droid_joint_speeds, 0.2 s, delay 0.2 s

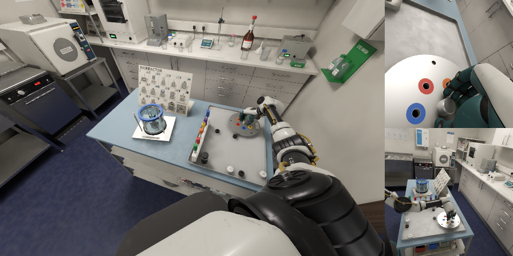R joints 22 51 54 72 -59 -46, 449 -614 41, 0 0 -100, 98 20 0, 36, tips 15 21 125, 21 73 125, 4 72 125, -12 73 122, -28 76 110. Torso joints 449. Base. Head -25 50. Camera 61 -39 688, 58 -27 -77, -42 -91 0

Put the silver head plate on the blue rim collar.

[0.00, 0.00, 0.00, 0.00, 0.00, 0.00, 0.77, 0.000, 0.013, 0.000, 0.000, -0.016, 0.000, 0.000, -0.016, 0.000, 0.000, -0.016, 0.000, 0.000, -0.007, 0.000, 0.000, 0.000, 0.000, 0.00, 0.00, 0.00]
